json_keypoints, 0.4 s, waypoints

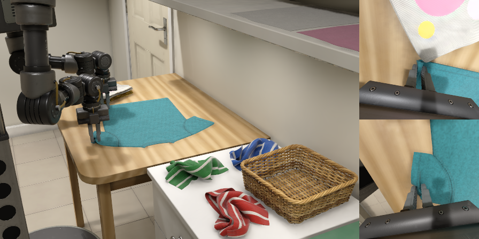R 230 -109 14, 0 1 -100, 98 -21 0, 13. L 381 171 14, 1 0 -100, 98 -22 1, 12. Camera -199 -1454 691, 46 79 -40, 86 -52 -2
{"right": {"points": [229.9, -109.7, 134.4, 213.9, -105.5, 14.4, 245.9, -112.5, 14.3]}, "left": {"points": [380.5, 171.4, 134.1, 396.9, 167.6, 14.2, 365.5, 174.6, 14.0]}}

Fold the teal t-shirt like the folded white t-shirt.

{"right": {"points": [234.9, -110.2, 131.3, 223.6, -107.7, 11.3, 246.3, -112.7, 11.3]}, "left": {"points": [385.5, 170.3, 132.0, 398.6, 167.2, 12.1, 373.0, 172.7, 12.0]}}
